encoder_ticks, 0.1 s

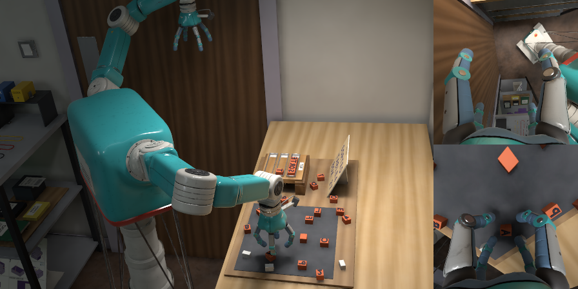R joints 92 115 -115 129 -91 59 -23, 285 -481 56, 7 1 -100, -61 -79 -5, 51, tips 0 -32 123, 32 0 123, 0 32 123, -32 0 123. L joints 126 72 -88 85 -56 111 -47, 419 301 419, 0 0 -100, 0 -100 0, 126, tips 0 73 123, 73 0 123, 0 -73 123, -73 0 123. Torso joints 444. Base. Camera -295 -1533 1092, 33 80 -50, 89 -44 -11
3091,3360,745,3520,1009,2716,1782,51,0,-32,123,32,0,123,0,32,123,-32,0,123,3486,2865,1050,3011,1415,3310,1516,126,0,73,123,73,0,123,0,-73,123,-73,0,123,444,0,0,2048

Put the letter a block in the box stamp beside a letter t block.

3084,3360,740,3522,999,2699,1785,51,0,-32,123,32,0,123,0,32,123,-32,0,123,3486,2865,1050,3011,1415,3310,1516,126,0,73,123,73,0,123,0,-73,123,-73,0,123,444,0,0,2048
